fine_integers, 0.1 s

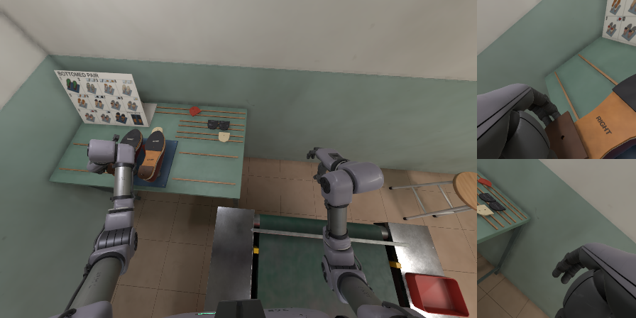R 430 -310 1057, 0 0 -100, 100 0 0, 71, tips 15 4 125, 24 89 125, 5 89 125, -11 40 66, -27 38 59. L 500 565 964, 0 1 -100, -6 -100 -1, 61, tips 15 -8 124, 24 -84 125, 5 -84 125, -12 -42 56, -28 -40 50. Base. Camera 218 -2 1652, 39 -2 -92, -4 -100 0
42963,-30986,105658,-22209,-22186,-36,7050,1476,393,12465,2438,8945,12549,500,8941,12508,-1131,4015,6590,-2705,3763,5917,50022,56502,96380,-31321,1017,56,6060,1494,-850,12435,2388,-8410,12522,500,-8410,12531,-1174,-4247,5584,-2780,-4036,5046,0,0,0

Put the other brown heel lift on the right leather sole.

42997,-31006,105680,-22213,-22187,-38,7047,1471,343,12467,2455,8926,12550,500,8962,12522,-1135,3997,6577,-2715,3778,5909,50047,56541,96187,-31322,1015,56,4564,1687,-3316,12136,2290,-7139,12435,500,-7142,12327,-1159,-4210,5617,-2738,-3962,5098,0,-6,-1
